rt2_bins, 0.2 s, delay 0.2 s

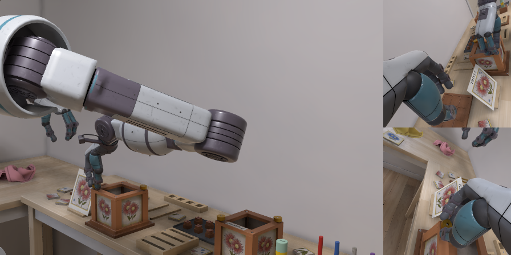R 456 -9 152, 1 2 -100, 55 84 2, 15, tips 21 41 153, 34 75 154, 8 76 154. L 569 255 266, 7 -15 -99, -41 89 -17, 36, tips 22 -30 153, 34 -87 155, 9 -86 154. Base. Camera -804 -1088 652, 86 48 -18, 49 -87 2

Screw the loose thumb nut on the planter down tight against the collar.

0 128 128 129 128 128 169 213 128 125 129 128 131 128 128 130 128 128 128 128 128 128 128 177 128 128 128 128 128 128 128 128 128 128 128 128
